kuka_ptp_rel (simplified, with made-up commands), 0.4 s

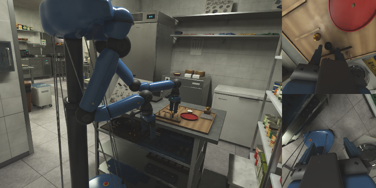R joints 0 -31 140 0 -100 -4, 268 -216 918, 15 0 -99, 8 -100 1, 94. L joints -19 35 66 0 -102 21, 605 34 927, 0 1 -100, 4 -100 -1, 44. Torso joints 735. Base. Camera -126 -982 1383, 38 89 -26, 92 -38 5

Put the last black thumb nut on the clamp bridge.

R: PTP_REL {A1 0.07, A2 -0.03, A3 0.02, A4 0.02, A5 0.02, A6 -0.07}
L: PTP_REL {A1 -0.21, A2 -0.36, A3 -1.05, A4 0.15, A5 1.38, A6 0.74}
